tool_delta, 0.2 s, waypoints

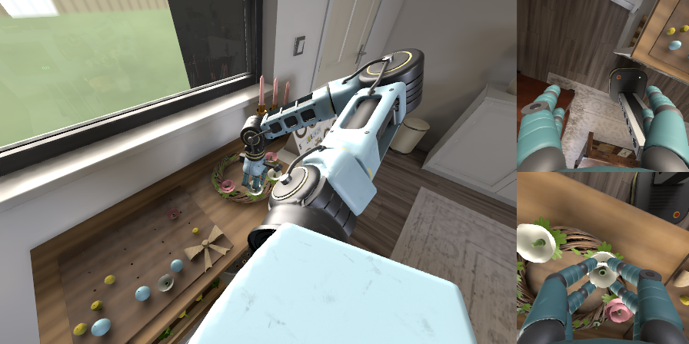R -10 491 426, 0 100 0, -40 0 -92, 12, tips 18 -15 131, 19 13 131, -19 17 130, -19 -17 130. L -390 299 -248, 0 100 0, 39 0 92, 112, tips 19 66 131, 19 -66 131, -19 -66 131, -19 66 131. Base. Head -67 45. Camera 581, 0 71 70, 100 0 0

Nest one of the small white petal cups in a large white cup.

R500500503500500500488t500505498i500492497m500493497r500508498 L500500500500500500500 B500500500
